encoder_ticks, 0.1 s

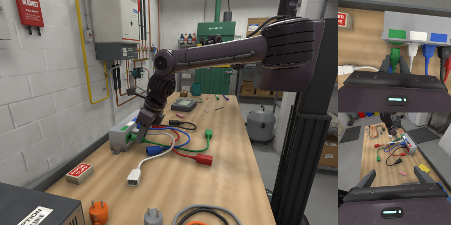R joints 49 57 -31 125 -65 18 -107, 427 -48 247, 11 85 -52, 99 -14 0, 110. L joints 92 80 -101 97 -59 -8 -72, 530 452 53, 40 2 -92, 6 -100 0, 26. Torso joints 698. Camera 244 988 348, 30 -90 -32, -95 -32 0
2606,2698,1691,3467,1310,2250,826,110,3098,2958,902,3149,1373,1951,1232,26,698

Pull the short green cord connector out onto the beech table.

2606,2698,1690,3466,1310,2250,825,110,3096,2957,904,3142,1370,1947,1248,0,698
